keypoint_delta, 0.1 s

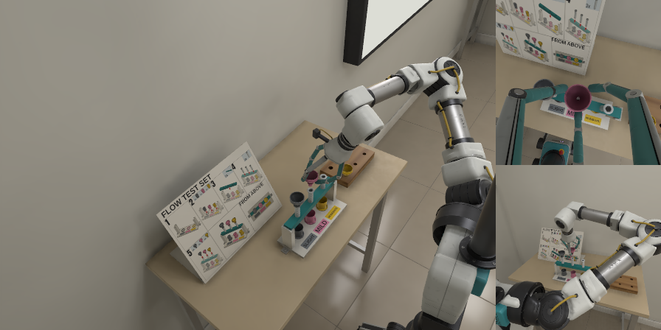R 108 886 838, -46 86 22, 76 25 60, 43, tips 0 -28 199, 23 13 199, -25 14 200. Base. Camera 1133, -8 69 72, 99 11 0

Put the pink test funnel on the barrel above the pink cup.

R500506497512504508488497490t500502499i498498500m502499500 B500500500
